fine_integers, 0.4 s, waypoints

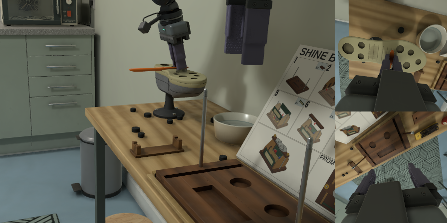R 299 -179 291, 0 0 -100, 0 -100 0, 94. L 275 379 174, 24 9 -97, 32 -95 0, 12. Base. Camera 137 -757 367, 9 96 -28, 100 -8 4
29904,-17867,29144,-31414,2,-1,9400,27503,37929,17359,-30305,-4982,-3946,1173,0,0,0

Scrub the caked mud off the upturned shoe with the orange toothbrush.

29881,-17899,29121,-31416,2,-1,9400,27508,38042,17258,-30340,-4974,-3979,47,-17,-4,2
